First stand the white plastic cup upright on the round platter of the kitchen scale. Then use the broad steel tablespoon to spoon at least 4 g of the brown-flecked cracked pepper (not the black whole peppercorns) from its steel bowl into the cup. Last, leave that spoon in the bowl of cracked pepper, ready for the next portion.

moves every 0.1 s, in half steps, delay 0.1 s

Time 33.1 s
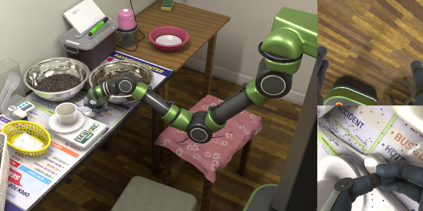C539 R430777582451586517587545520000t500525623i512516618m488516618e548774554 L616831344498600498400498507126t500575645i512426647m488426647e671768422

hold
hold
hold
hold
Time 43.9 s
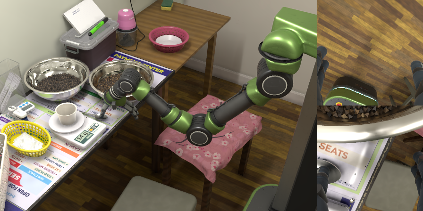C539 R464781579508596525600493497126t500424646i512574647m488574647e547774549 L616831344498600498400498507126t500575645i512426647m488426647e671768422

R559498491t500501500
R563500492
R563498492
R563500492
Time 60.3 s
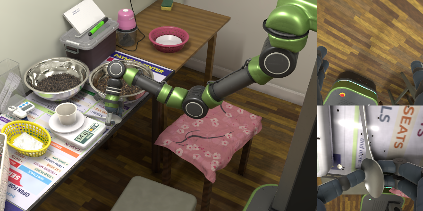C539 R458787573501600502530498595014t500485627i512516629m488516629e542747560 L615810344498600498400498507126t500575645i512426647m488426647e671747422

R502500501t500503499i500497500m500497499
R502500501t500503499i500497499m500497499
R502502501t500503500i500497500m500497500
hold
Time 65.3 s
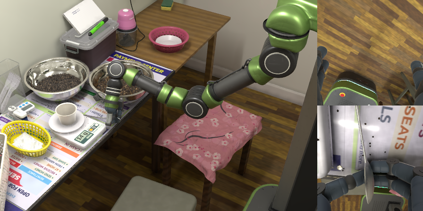C539 R458787573501600502530498595000t500493626i512508629m488507629e542747560 L616810344498600498400498507126t500575645i512426647m488426647e671747422

R492470493499512509500t500505498m500496499
R484462492500516512500i500496498
R474458493503520511500
R468458495503522511500t500505497i500495498m500496498
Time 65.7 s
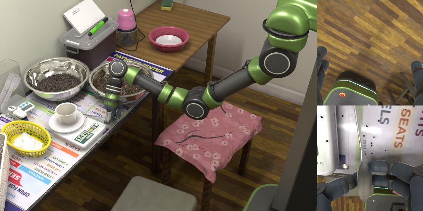C539 R456783572496600502536500593000t500493627i512507629m488507629e543748559 L615810344498600498400498507126t500575645i512426647m488426647e671747422

R465458495504522509500
R469462497504520509500
R478472498
R488484500501508505500
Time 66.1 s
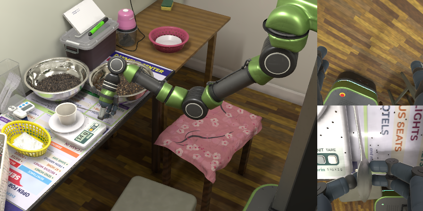C539 R451778571492600504545500589000t500493627i512507630m488507629e542746558 L616810344498600498400498507126t500575645i512426647m488426647e671747422

hold
hold
hold
hold
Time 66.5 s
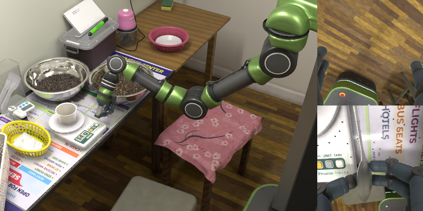C539 R449776571490599505548500588000t500493627i512507630m488507629e541746558 L616810344498600498400498507126t500575645i512426647m488426647e671747422

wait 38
R501480503500504504500
R499462506501508510500
R497436510504514516500
R495418516505518522500
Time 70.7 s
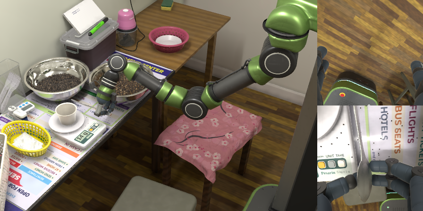C539 R449773572488599505550501586000t500493627i512507630m488507629e542746558 L615810344498600498400498507126t500575645i512426647m488426647e671747422

R497410531507524527500
R500412549504526533500
R511428574504530535500
R519446596502530536500
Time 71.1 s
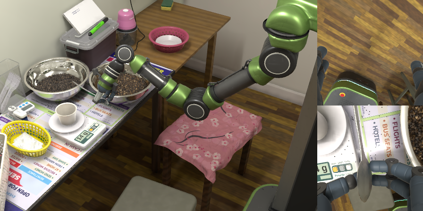C539 R447760577475596511560507580000t500493627i512507630m488507629e543748559 L616810344498600498400498507126t500575645i512426647m488426647e671747422

R526466612502530536500
R530482621500528535500
R530500621498528534500
R530516621495526532500
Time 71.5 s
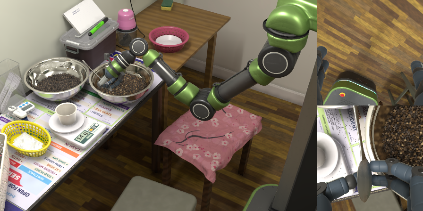C539 R450755594459590516569519569000t500493627i512507630m488507629e550752563 L616810344498600498400498507126t500575645i512426647m488426647e671747422

R527530617494524529500
R527540614492522528500
R525546606493520526500
R522552595494518522500
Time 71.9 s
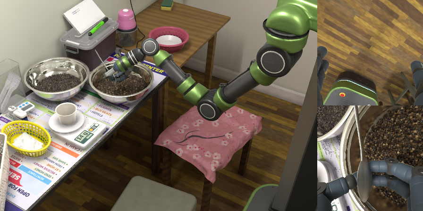C539 R454759612447583519573533559000t500493627i512507630m488506629e559756567 L616810344497600498400498507126t500575645i512426647m488426647e671746422

R518558574496514519500
R516564554497510512500
R512562535
R508556521
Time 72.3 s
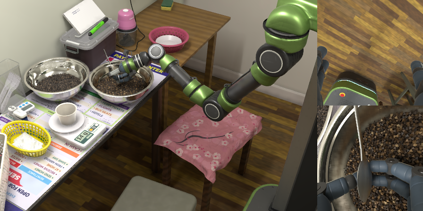C539 R456769624441578521574542553000t500493627i512507630m488506629e565758569 L616810344498600498400498507126t500575645i512426647m488426647e671746422

R505548510
R504538505
R503522502
hold
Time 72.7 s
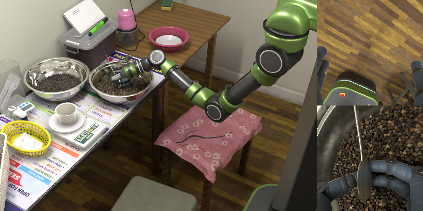C539 R457776625441578521574542552000t500493627i512507630m488506629e567759569 L615810344498600498400498507126t500575645i512426647m488426647e671746422

R502502501
hold
hold
hold
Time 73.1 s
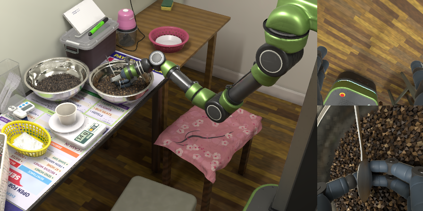C539 R457777626441578521574542552000t500493627i512507630m488506629e567759568 L616810344498600498400498507126t500575645i512426647m488426647e671746422

hold
hold
hold
hold
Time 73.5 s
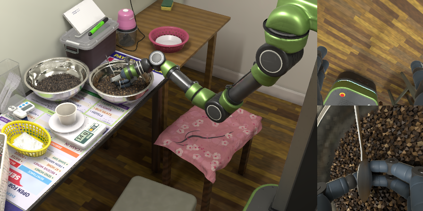C539 R457777626441578521574542552000t500493627i512507630m488506629e567759568 L616810344498600498400498507126t500575645i512426647m488426647e671746422

hold
hold
hold
hold
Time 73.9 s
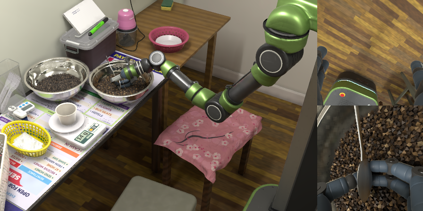C539 R457777626441578521574542552000t500493627i512507630m488506629e567759568 L616810344498600498400498507126t500575645i512426647m488426647e671746422

hold
R505500503495500497500t500503498i500498498m500498499
R507500504490500497500t500491501i500509500m500509501
R510498506490500494500t500481502i500521501m500517501
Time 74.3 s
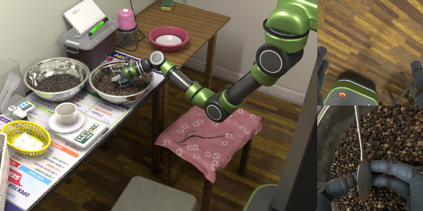C539 R457777626442579520575542552000t500492627i512509630m488507629e566759569 L616810344498600498400498507126t500575645i512426647m488426647e671746422

R511498505t500477502m500521501
R513498506496500495500t500482501i500517501m500523501
R512496503499500495500i500511500m500519500
R511496505i500508500m500514500
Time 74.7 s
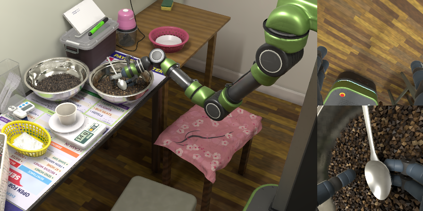C539 R458777626444581517576542550045t500469630i512530631m488532630e566758570 L616810344498600498400498507126t500575645i512426647m488426647e671746422

R511496505500500496500i500505500m500509500
R513496506500500493500
R515494507500500493500i500499500m500501500
R515492507499500490500m500499500
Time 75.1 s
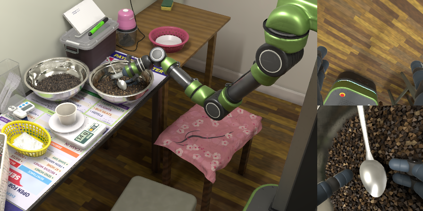C539 R460777627447583517577539550053t500467630i512534631m488540630e566758570 L616810344498600498400498507126t500575645i512426647m488426647e671746422

R515490507500500488500i500498500m500497500
R515490507500502488500m500496500
R515490507500500488500m500495501
Rm500495501
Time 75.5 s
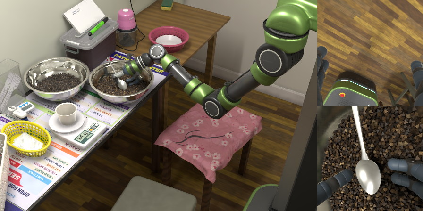C539 R462776628452586517579535550050t500467630i512532631m488536630e565757572 L615810344498600498400498507126t500575645i512426647m488426647e671746422

hold
Rm500498500
hold
hold
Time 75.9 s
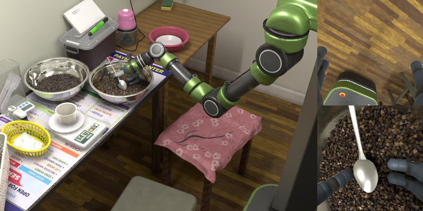C539 R463776628454587517580533550048t500467630i512532631m488532631e564757572 L616810344498600498400498507126t500575645i512426647m488426647e671746422

hold
hold
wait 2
R498484508502502492500t500502500i500498500m500498500
R490470520505504484500t500502499
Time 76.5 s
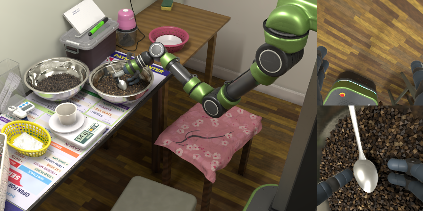C539 R463776628454587517580533550048t500467630i512532631m488532631e564757572 L616810344498600498400498507126t500575645i512426647m488426647e671746422

R473458540509504473500t500501500
R459458557512506465500
R446462570513506459500
R442466577512508458500
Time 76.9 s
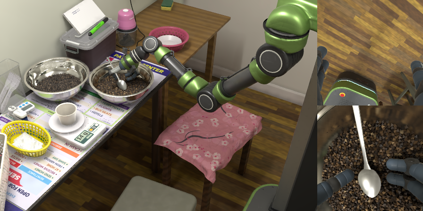C539 R460771633464591521584521550045t500469629i512531631m488531631e557750577 L616810344498600498400498507126t500575645i512426647m488426647e671746422

R451478566510506468500
R465490554506504478500
R482498534
hold
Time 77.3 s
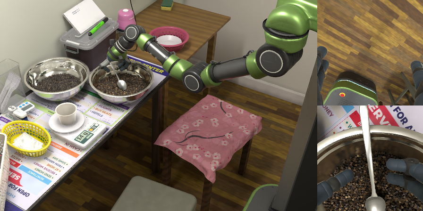C539 R452768644483595527588502547045t500468629i512530631m488531631e543733585 L615810344498600498400498507126t500575645i512426647m488426647e671746422

hold
hold
hold
hold
hold
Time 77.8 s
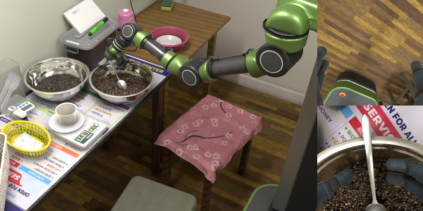C539 R451768646485595528588500547045t500468629i512530631m488531631e541730586 L616810344498600498400498507126t500575645i512426647m488426647e671746422

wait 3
R501502503501498503500t500505500i500495500m500495500
R500506504
Rt500505500i500495500m500495500
R502504504t500505500i500495500m500495500
Rt500505500i500495500m500495500
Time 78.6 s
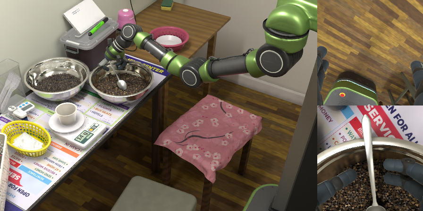C539 R450769647484595528588500548035t500474629i512525631m488525631e541730586 L616810344498600498400498507126t500575645i512426647m488426647e671746422

Rt500505500i500495500m500495500
Rt500505500i500495500m500495500
Rt500505500i500495500m500495500
Rt500505500i500495500m500495500
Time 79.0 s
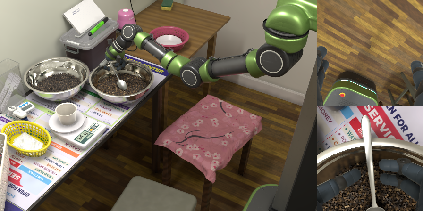C539 R450769647484595528588500548024t500479629i512520631m488520631e542730587 L616810344498600498400498507126t500575645i512426647m488426647e671746422

Rt500505500i500495500m500495500
Rt500505500i500495500m500495500
Rt500505500i500495500m500495500
Rt500505500i500495500m500495500
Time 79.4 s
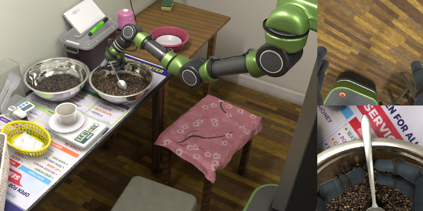C539 R450769647484595528588500548011t500486629i512514631m488514631e542730587 L616810344498600498400498507126t500575645i512426647m488426647e671746422

Rt500505500i500495500m500495500
Rt500499500i500499500m500497500
Rt500502498i500498498m500498498
Rt500505496i500497497m500497497
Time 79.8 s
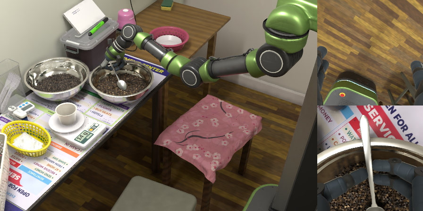C539 R450769647484595528588500548006t500488630i512511631m488510632e542730587 L616810344498600498400498507126t500575645i512426647m488426647e671746422

Rt500507495i500496497m500496497
Rt500506496
Rt500505497
Rt500505498
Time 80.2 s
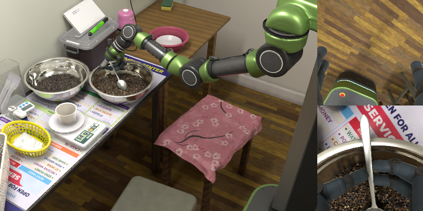C539 R450769647484595528588500548003t500490628i512510630m488510630e542730587 L616810344498600498400498507126t500575645i512426647m488426647e671746422

hold
hold
hold
hold
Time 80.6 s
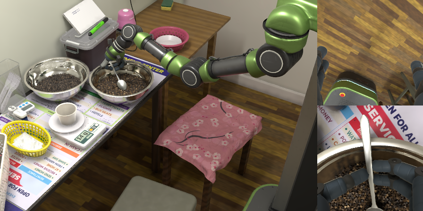C539 R450769647484595528588500548003t500490629i512510630m488510630e542730587 L616810344498600498400498507126t500575645i512426647m488426647e671746422

hold
hold
hold
hold
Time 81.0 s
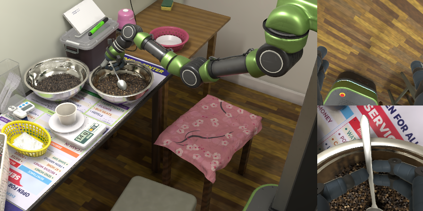C539 R450769647484595528588500548003t500490629i512510630m488510630e542730587 L616810344498600498400498507126t500575645i512426647m488426647e671746422

hold
R503496499t500503498i500497499m500497499
R503494499t500501500i500499500m500499500
Rt500499500i500501500m500501500
Rt500498500i500503500m500503500
Rt500497500i500504500m500504500
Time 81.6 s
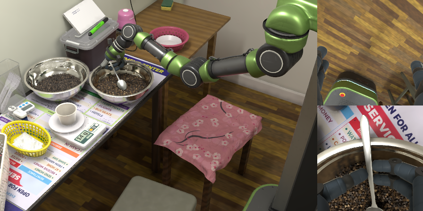C539 R450769647484595528588500548006t500488629i512511630m488511631e542730586 L616810344498600498400498507126t500575645i512426647m488426647e671746422

Rt500494500i500505500m500506500
Rt500494500i500505500
hold
Rm500502500
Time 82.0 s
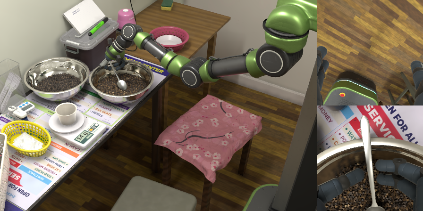C539 R450769647484595528588500548017t500482629i512517630m488517631e542730586 L616810344498600498400498507126t500575645i512426647m488426647e671746422

hold
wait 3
R503496499498500499500t500501500i500499500m500498500
R502494497t500504500i500495500m500495500
R502494497499498497500m500495500
